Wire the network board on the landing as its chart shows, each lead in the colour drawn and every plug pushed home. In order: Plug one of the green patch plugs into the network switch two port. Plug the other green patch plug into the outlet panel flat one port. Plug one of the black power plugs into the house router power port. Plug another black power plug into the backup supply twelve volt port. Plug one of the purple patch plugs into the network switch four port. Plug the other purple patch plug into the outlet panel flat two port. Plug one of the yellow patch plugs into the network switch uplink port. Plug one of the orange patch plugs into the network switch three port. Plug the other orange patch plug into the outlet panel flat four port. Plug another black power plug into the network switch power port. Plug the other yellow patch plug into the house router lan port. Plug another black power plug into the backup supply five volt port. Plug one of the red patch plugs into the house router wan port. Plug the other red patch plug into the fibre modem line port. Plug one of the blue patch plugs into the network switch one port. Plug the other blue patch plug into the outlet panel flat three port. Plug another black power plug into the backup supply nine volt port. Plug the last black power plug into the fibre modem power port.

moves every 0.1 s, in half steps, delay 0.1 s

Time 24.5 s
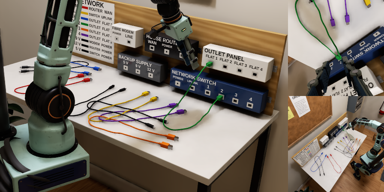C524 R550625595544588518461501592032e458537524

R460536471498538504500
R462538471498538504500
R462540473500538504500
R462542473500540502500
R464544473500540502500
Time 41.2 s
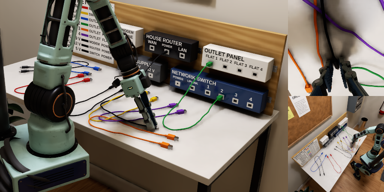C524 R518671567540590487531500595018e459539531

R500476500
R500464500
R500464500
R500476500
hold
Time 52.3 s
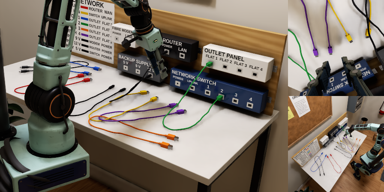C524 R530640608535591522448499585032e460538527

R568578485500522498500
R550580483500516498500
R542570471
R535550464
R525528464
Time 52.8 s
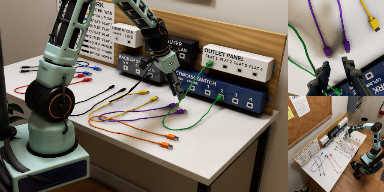C524 R544658602538591518458500591032e469542536

R514510474
R504502488
hold
hold
R492518504498502500500
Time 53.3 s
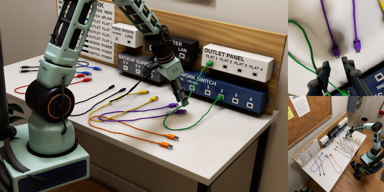C524 R547660597538591518458500591032e471543535

R486536506
R488544504500502500500
R496538500
R500528500
R500518500
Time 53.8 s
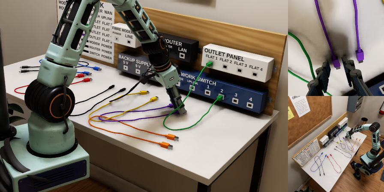C524 R544670598538591517459500591032e473545540

hold
hold
hold
R500502500500500500468
hold
hold
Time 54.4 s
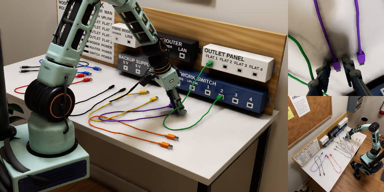C524 R544671598539591517459500591022e473546541

hold
hold
hold
hold
hold
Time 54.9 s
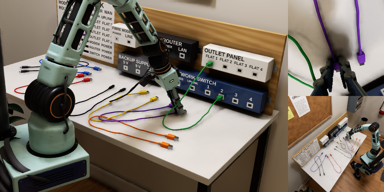C524 R544671598539591517459500591015e473546541

R488484500
R476462500
R466438500
R462422497
R460410493498498502500
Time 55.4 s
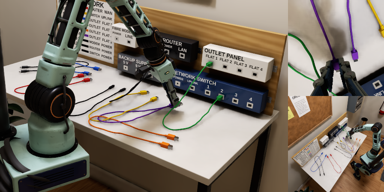C524 R538658598539590518459500591015e465540533

R468404488498494502500
R496406476500488500500
R527418464500484500500
R561450455500482502500
R583482451500484500500
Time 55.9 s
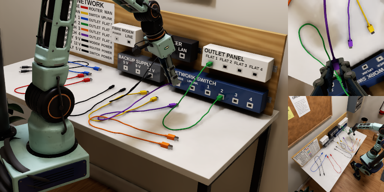C524 R538637592537591521450500587015e456536521

R595506447500484498500
R595514447500484498500
R593522449502484498500
R593528451502482498500
R593534455500482498500e580526493
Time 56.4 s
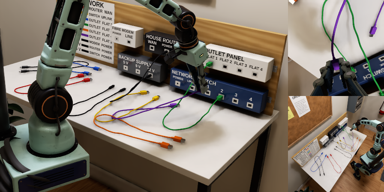C524 R566641576532591527436500577015e471540522

R593538463500484498500
R592542483500484496500
R594544507500482496500
R590546533500482498500
R581544551500484498500
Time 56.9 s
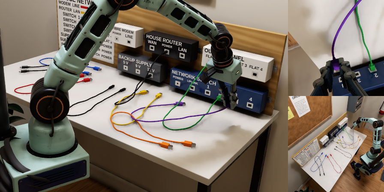C524 R591653574527591532424500565015e497553523

R567538559500486496500
R551530561502490496500
R537520551
R525514538500498498500
R512506520
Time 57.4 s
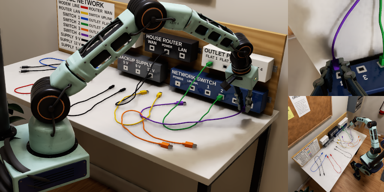C524 R604661588526590534419500559015e510567530

hold
hold
hold
hold
R504502506502498502500
R508502510
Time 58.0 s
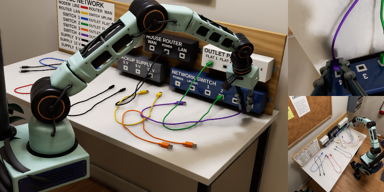C524 R605661589526590535419501559015e511568530

R510502510
R506500510
R506500510
R506500508
R506500508
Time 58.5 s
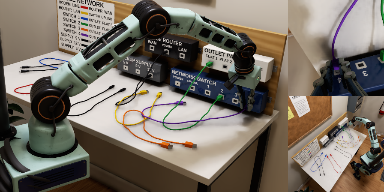C524 R607661591525590535419500559015e513571532

R506500508
hold
hold
hold
R506500508
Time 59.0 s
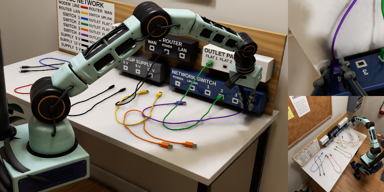C524 R607661592525590535419500559015e513572533

R510500514
R512500518
R512500520
R512500520
R510500516
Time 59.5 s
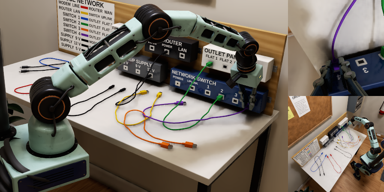C524 R609661593524591534419500559015e515574534

hold
hold
R506502512
R502502506
R500502502
